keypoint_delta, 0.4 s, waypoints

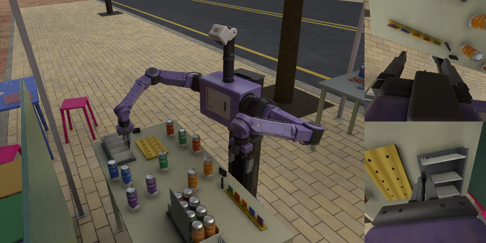R -382 947 1454, 0 100 0, -89 0 -45, 10. L 212 827 1044, 0 100 0, -60 0 80, 94. Base. Camera 1057, -3 49 87, 100 6 0

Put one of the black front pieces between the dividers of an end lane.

R504540497492501495509501504 L500500500 B500500500
